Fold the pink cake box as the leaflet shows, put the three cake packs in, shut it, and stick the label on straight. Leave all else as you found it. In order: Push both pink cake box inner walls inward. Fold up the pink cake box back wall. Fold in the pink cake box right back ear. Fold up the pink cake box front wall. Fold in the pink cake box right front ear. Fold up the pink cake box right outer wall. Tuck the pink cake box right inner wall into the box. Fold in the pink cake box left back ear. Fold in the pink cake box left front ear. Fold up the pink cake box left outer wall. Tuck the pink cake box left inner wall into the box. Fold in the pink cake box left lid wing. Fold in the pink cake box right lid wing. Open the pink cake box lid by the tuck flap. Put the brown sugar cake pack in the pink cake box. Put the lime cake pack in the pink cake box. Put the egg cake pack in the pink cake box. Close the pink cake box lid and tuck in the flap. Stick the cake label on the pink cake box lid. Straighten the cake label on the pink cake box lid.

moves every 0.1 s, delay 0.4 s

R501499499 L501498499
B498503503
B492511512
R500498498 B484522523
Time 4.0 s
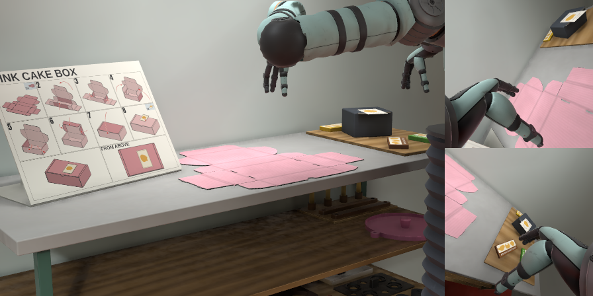C512 R624556688500600500472500596081t513490603i518589604m503590605e680475707 L535554672500600500527500404080t513510603i518411604m503410605e531520577

B477532533
B471540541
B467545546
B464547550
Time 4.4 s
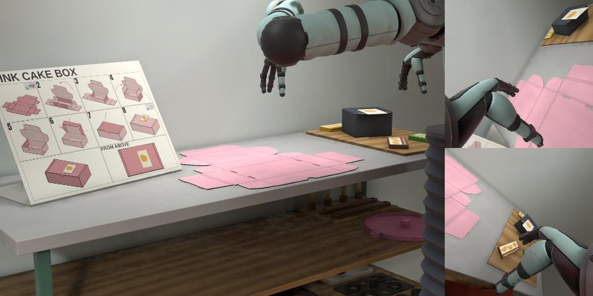C512 R620556685500600499470501595081t513490603i518589604m503590605e677475705 L531554667500600499530499405080t513510603i518411604m503410605e530520572

B464547550
B467544547
B470540542
B476533534
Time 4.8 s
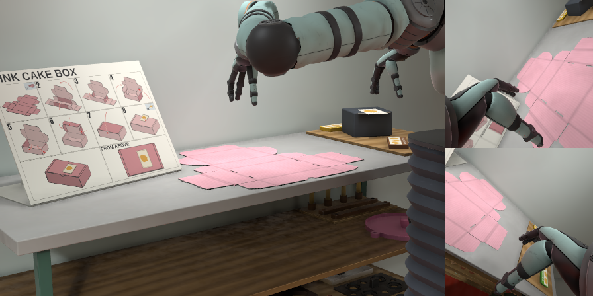C512 R596556659500600500458500591081t513490603i518589604m503590605e653475689 L510555629500600500542500409080t513510603i518411604m503410605e523521540

L502498502 B483523524
B491512513
hold
hold
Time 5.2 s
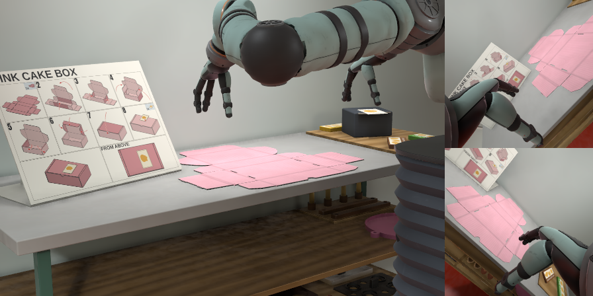C512 R577556630500600500446500584081t513490603i518589604m503590605e628475668 L496554589500600500554500416080t513510603i518411604m503410605e520520501

hold
hold
hold
hold
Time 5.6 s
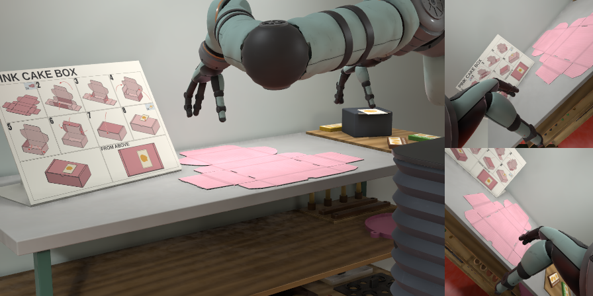C512 R573556624500600500443500582081t513490603i518589604m503590605e621475660 L494554579500600500557500418080t513510603i518411604m503410605e520520488

hold
hold
hold
hold
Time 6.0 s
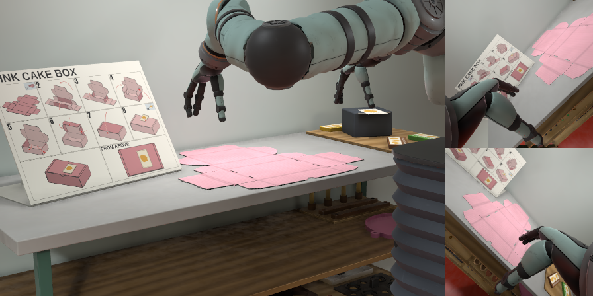C512 R572556624500600500443500582081t513490603i518589604m503590605e620475659 L493555579500600500557500418080t513510603i518411604m503410605e521520488

R501499498
R503501497498501499500
R506505494494502498500e501503503
R510509490490504497500e501503503
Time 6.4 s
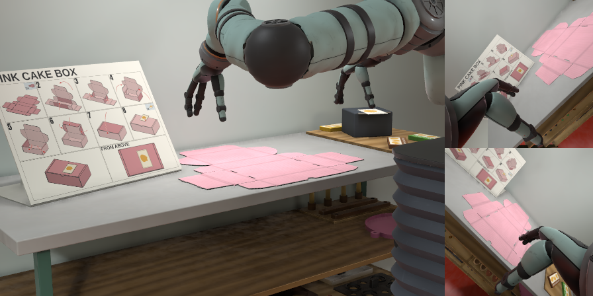C512 R573556624500600500443500582081t513490603i518589604m503590605e620475660 L494554580500600500557500418080t513510603i518411604m503410605e520520488

R514512486485507495500e501505503
R516514481481509494500e502508505
R519515474477512492500e503510506
R521514468473516490500e503510509
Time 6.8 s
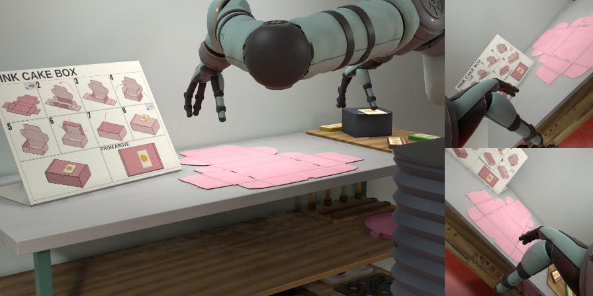C512 R574558622502600493445507583081t513490603i518589604m503590605e620476660 L493554580500600500557500418080t513510603i518411604m503410605e521520488

R522509463469521489500e505510510
R522505459465526487500e506514511
R518498456463531485500e506516511
R512490455461536482500e506516510
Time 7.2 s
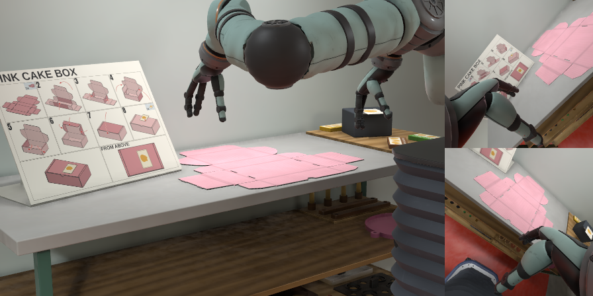C512 R582565611509592462461538584081t513490603i518589604m503590605e621479662 L494554580500600500557500418080t513510603i518411604m503410605e521520488

R503481458460542480500e508516511
R491474463459547477500e510521514
R479468472457551474500e512526516
R465462486454555472500e514531516
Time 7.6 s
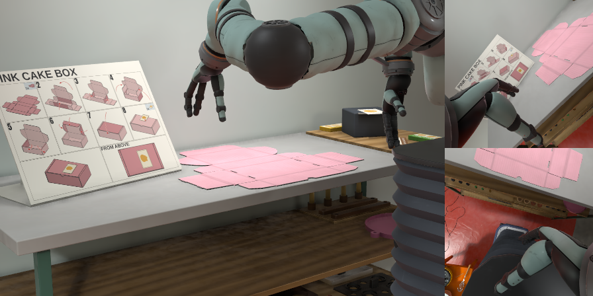C512 R589565590498558418506581558081t513490603i518589604m503590605e623484666 L493554580500600500557500418080t513510603i518411604m503410605e521520488

R452455503450558472500
R443450525446560472500
R443449550442560474500
R451455576439559477500
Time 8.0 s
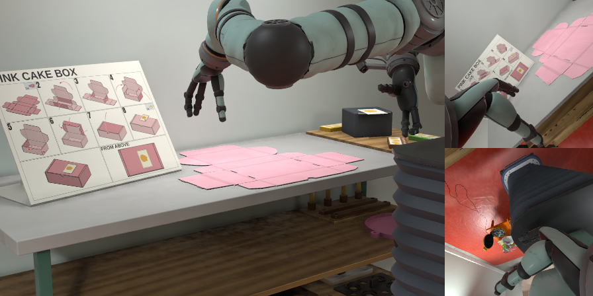C512 R580551575444512418553581476081t513490603i518589604m503590605e626491671 L494554580500600500557500418080t513510603i518411604m503410605e521520488

R466469599439558480500
R486489612441556481500
R507508614444553483500
R527524606449551484500e545550494
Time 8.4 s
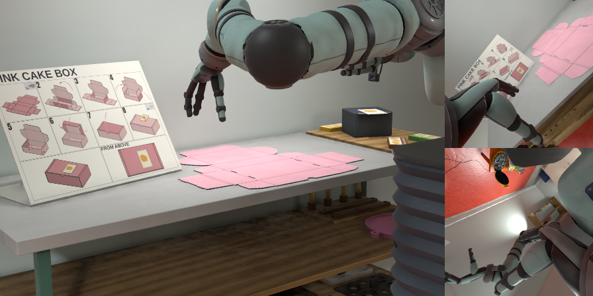C512 R554530594401507491509504401081t513490603i518589604m503590605e635507678 L493554580500600500557500418080t513510603i518411604m503410605e521520488

R542535594454548485500e544544489
R553540579460544486500e541536488
R559541564466540486500e539529487
R562539551471536487500e535524486
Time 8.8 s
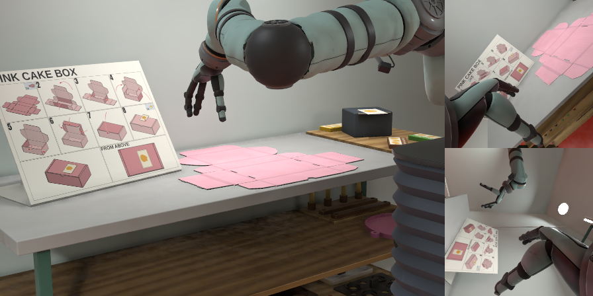C512 R551530644427554541432441456081t513490603i518589604m503590605e654529681 L494554580500600500557500418080t513510603i518411604m503410605e521520488

R560533539476531489500e532518486
R556528529481526490500e527514487
R549521520486522490500e522510489
R540516514490517492500e517506492
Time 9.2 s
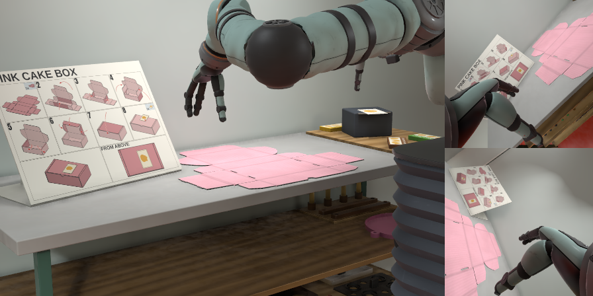C512 R576549676468589531419457539081t513490603i518589604m503590605e674545676 L494554580500600500557500418080t513510603i518411604m503410605e521520488

R531511509493513494500e513504494
R521506506495508496500e507503496
R510501503498504498500
hold
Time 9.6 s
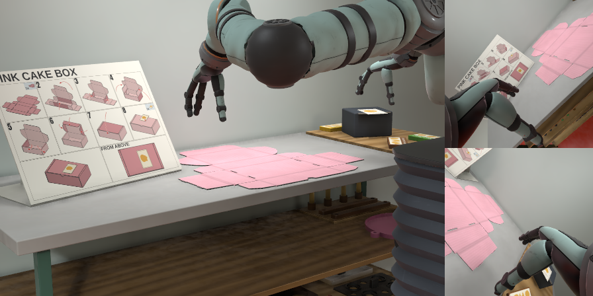C512 R600561686489599512435483575081t513490603i518589604m503590605e687551670 L494554580500600500557500418080t513510603i518411604m503410605e521520488

hold
R501499500
hold
R496502501499500499500 L500503508
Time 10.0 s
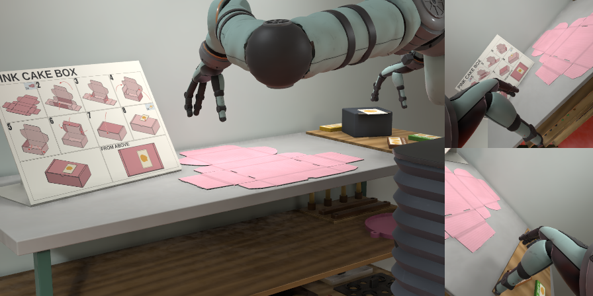C512 R607564688494600507443491582081t513490603i518589604m503590605e692553668 L494554580500600500557500418080t513510603i518411604m503410605e521520488

R485509504497500498500 L498513526498500499500
R477515508496500497500 L495521539497500498500e471489536
R474517509496500497500 L492523542498500498500e474506541
R474517508496500497500 L492522542498500498500e479524543
R475516507496500498500 L494522542498500498500
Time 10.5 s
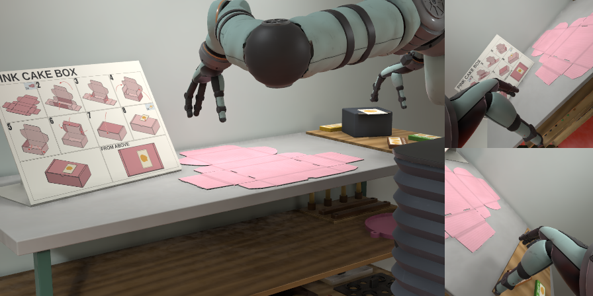C512 R606565688495600507443492582081t513490603i518589604m503590605e690553669 L494555581500600500557500418080t513510603i518411604m503410605e519520490

R475515507497500498500 L496522543498500499500
R474515507497500498500 L496522543499500499500
R474516508496500498500 L495522543499500499500
R475517508496500498500 L495523543498500499500
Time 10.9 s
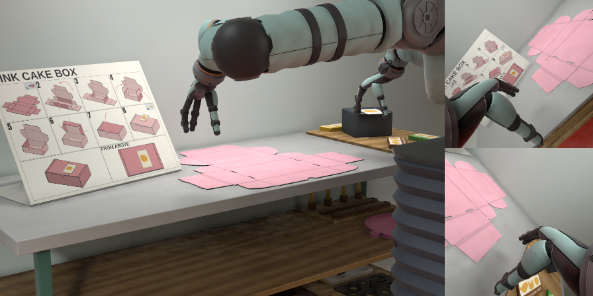C512 R595573692501600500443501582081t513490603i518589604m503590605e679554670 L490566599504600495557493418080t513510603i518411604m503410605e508521508

R475517507496500498500 L496524542498500499500
R476517507497500498500 L496524541498500499500
R480515506497500498500 L497521535498500499500
R486512504498500499500 L499516525
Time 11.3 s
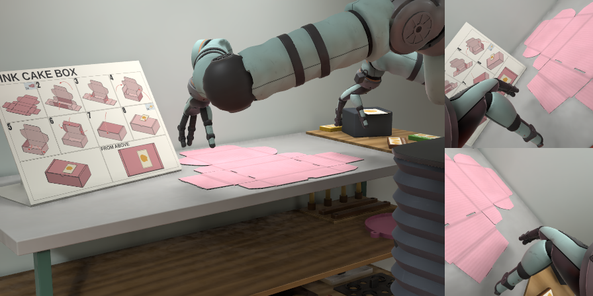C512 R583581696505600493443508582081t513490603i518589604m503590605e666554670 L488577618507599491557489418080t513510603i518411604m503410605e505535529

R491510502499500500500 L499513516
R494511501 L500513511500500500500
R497514500500500500500 L501515507
R500517499 L502517503
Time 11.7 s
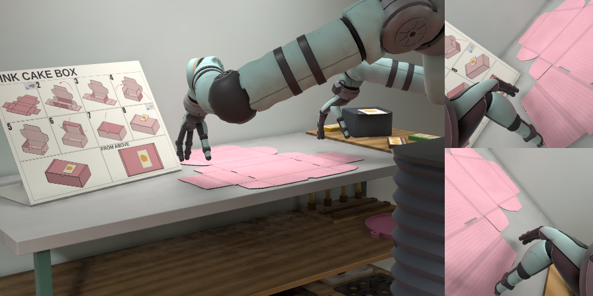C512 R573589699510599487444516581081t513490603i518589604m503590605e654552669 L485588635510599486556483419080t513510603i518411604m503410605e507542549

R501515499 L502515499
hold
L501506499
hold
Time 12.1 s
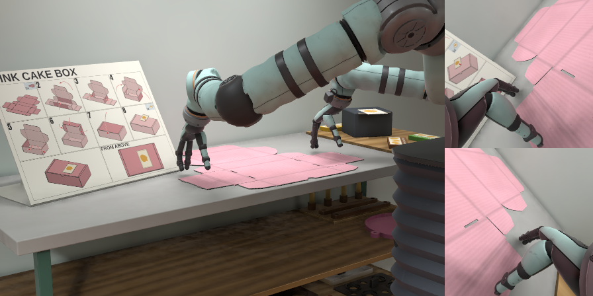C512 R569595700511598486444518581081t513490603i518589604m503590605e650552667 L485595641510598485556482419080t513510603i518411604m503410605e510545556

hold
R506503493m500499502 L506503492m500501502
R512501485 L511501484m501500502
R516500479 L515500478m501505503
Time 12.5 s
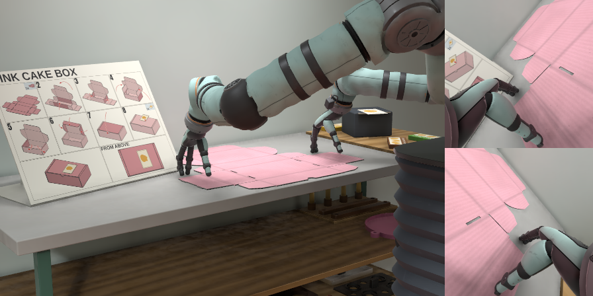C512 R569597699509599488444515581081t513490603i518589604m503591604e650553667 L485597641509599487556485419080t513510603i518411604m503409604e511547556

R519500474m500491503 L518500473m501508503
R520500473m501491503 L520500472m500509502
R520501473m501491502 L520501473m500509502
R519501474 L518501474m500508501
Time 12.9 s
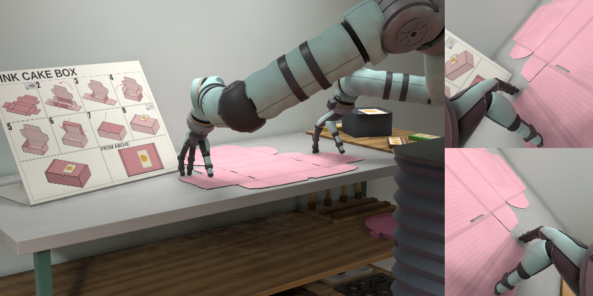C512 R570598698509599488444515581081t513490603i518589604m503596604e653555666 L486597639508599488556485419080t513510603i518411604m503404604e510547552

R518502476m500493501e514507495 L517501475
R514502481 L515501480m500506501
R511501485 L512501485
R510501487 L509501487m500504501
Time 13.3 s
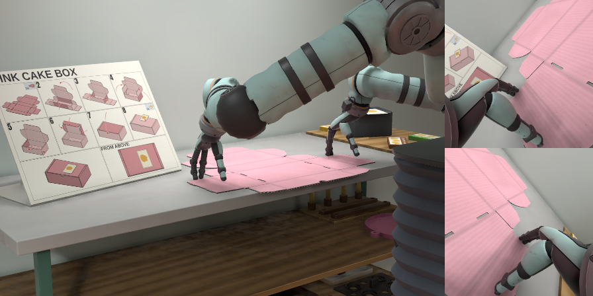C512 R579597686509599488444515581081t513490603i518590604m504591606e662561663 L495597627509599488556485419080t513510603i518411604m504409605e510548540

R510502489 L509501488m500503500
R507502493m500496501 L506501492
R503500497498500500500m499496501 L504500496499500498500m499502500
R499490504495501505500m499497501 L505491499505499496500
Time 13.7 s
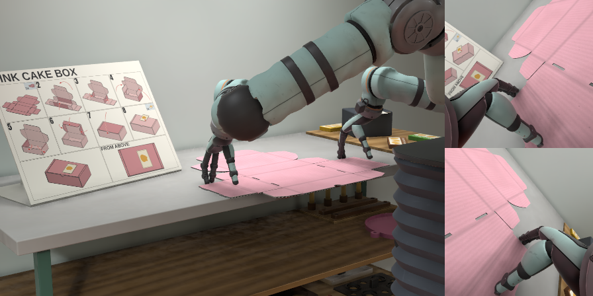C512 R585597677509599487444516581081t513490603i518589604m504588606e667564661 L500597619509599487556485419080t513510603i518411604m504412606e510547531

R497480510493502511500 L508481500512498493500
R493480513494503515500m500502499 L514481502515498493500m500498500
R491486515494503516500m500503499 L521487504515498494500m500497500
R489491518495503516500m501504499 L526492506515498494500
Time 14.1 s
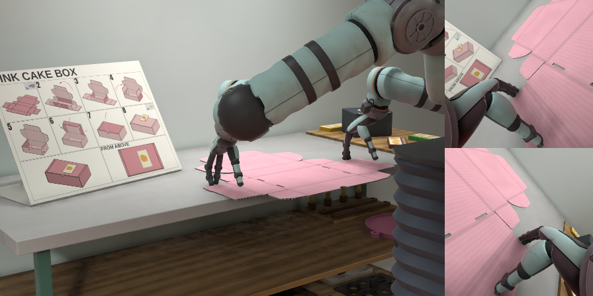C512 R587597674509599487444516581081t513489603i518589604m504588606e669565660 L503597616510599487556484419080t513511603i518411604m504412605e510546528

R487495519495503517500 L527495508515497495500e518522490
R486497519495503517500 L528497508515497495500e522526491
R486498518496503517500 L529498508515497495500
R487498518496503517500 L530499507515497496500
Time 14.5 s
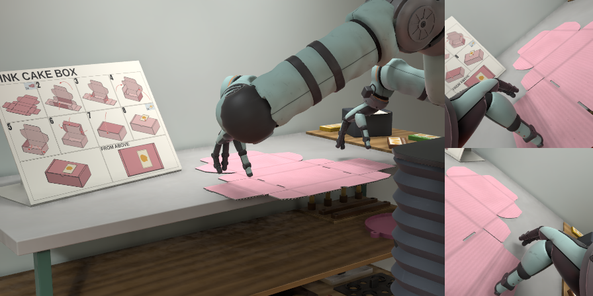C512 R583590679488597477444512582081t513489603i518589604m503587606e673564661 L509591618519598508558495418080t513511603i518411604m503412606e512546520

R487498519496503518500 L530500507515497496500
R486499519496503518500 L530500508515497496500
R486500518496503517500 L530500507515497496500
R487500518496503517500 L530500507515497495500
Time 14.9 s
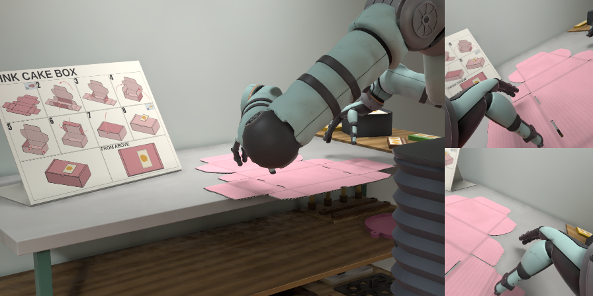C512 R575589688464589471445505583081t513489603i518589604m504590605e674565660 L521589622526591531561509422080t513511603i518411604m503411606e522557516

R487500519496503517500 L530501507515498496500
R486500518496503517500 L530501507514498496500
R485501518496503517500 L530501506514497495500
R486501518496503517500 L529502506515497496500
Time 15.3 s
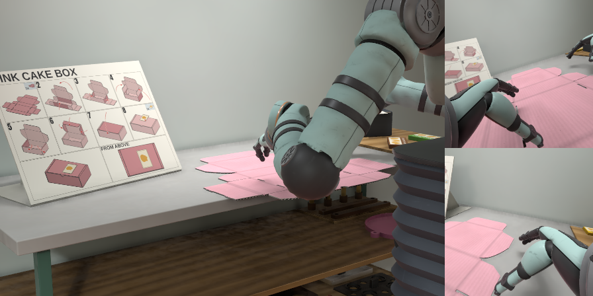C512 R568588696441574468448496586081t513489603i518589604m504590605e672567658 L534589626530580552566522428080t513511603i518411604m503411606e537569512

R487501517496503516500 L527502506514497496500
R493500511498503509500 L517500503509498497500
R498499502499502503500 L506499501
hold
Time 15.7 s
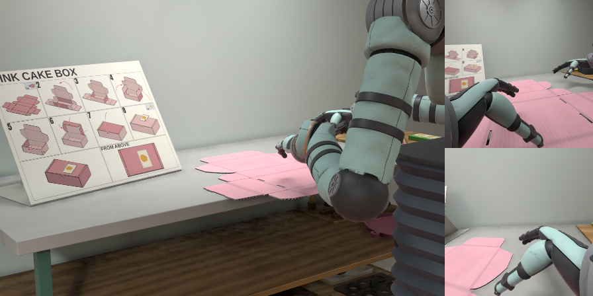C512 R561588705423554466454489588081t513489603i518589604m504590605e667566659 L547589630532565569571532437080t513511603i518411604m503411606e556577511

L500499499
R500499499
hold
hold
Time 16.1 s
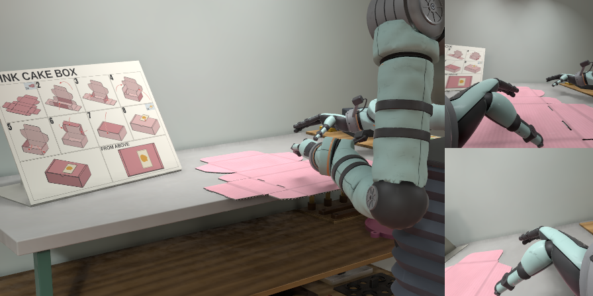C512 R557588710415541467458486590081t513489603i518589604m504590605e661566658 L555590632532553578574537444080t513511603i518411604m503411606e569580512

L500498498
hold
hold
hold
